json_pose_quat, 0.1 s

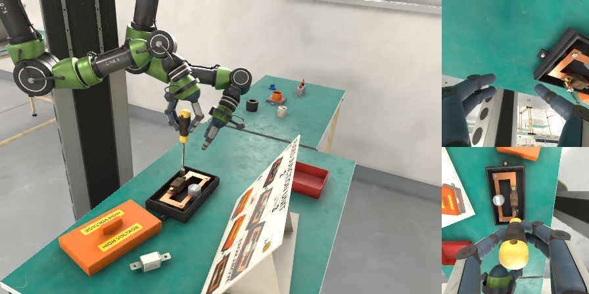R 300 189 225, -1 -1 -100, -79 -61 1, 22, tips 0 -22 145, 12 16 145, -12 19 145. L 216 311 102, -26 -31 -91, 78 -63 0, 60, tips 0 39 137, 12 -38 139, -12 -38 139. Base. Camera 1154 -188 685, -75 44 -49, 48 87 6
{"right": {"position": [0.300, 0.189, 0.225], "rotation": [0.007, 0.899, -0.439, -0.001], "gripper": 0.022, "thumb": [0.000, -0.022, 0.145], "index": [0.012, 0.016, 0.145], "middle": [-0.012, 0.019, 0.145]}, "left": {"position": [0.216, 0.311, 0.102], "rotation": [0.088, 0.883, 0.421, -0.187], "gripper": 0.060, "thumb": [0.000, 0.039, 0.137], "index": [0.012, -0.038, 0.139], "middle": [-0.012, -0.038, 0.139]}, "base": [0.000, 0.000, 0.000]}

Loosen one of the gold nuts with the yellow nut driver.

{"right": {"position": [0.301, 0.188, 0.231], "rotation": [0.001, 0.909, -0.417, -0.002], "gripper": 0.007, "thumb": [0.000, 0.005, 0.134], "index": [0.012, -0.005, 0.137], "middle": [-0.012, -0.005, 0.134]}, "left": {"position": [0.217, 0.311, 0.102], "gripper": 0.059}}
